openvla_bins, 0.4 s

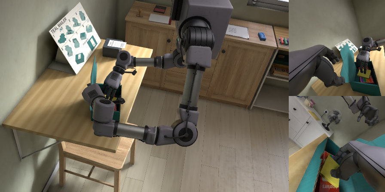R -181 9 1613, -36 82 45, -16 42 -89, 31, tips 15 24 124, 22 69 125, 5 70 125, -11 40 66, -27 38 59. L -203 4 1324, -9 25 96, 48 86 -18, 52, tips 15 -13 124, 23 -80 126, 5 -80 125, -11 -40 66, -27 -38 59. Base. Camera 2133, 10 -75 -66

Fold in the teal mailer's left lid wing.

127 134 134 128 128 128 82 128 128 128 128 128 128 128 128 128 128 128 128 128 128 128 83 159 160 186 127 55 137 128 128 128 128 128 128 128 128 128 128 128 128 128 128 128 128 128 128
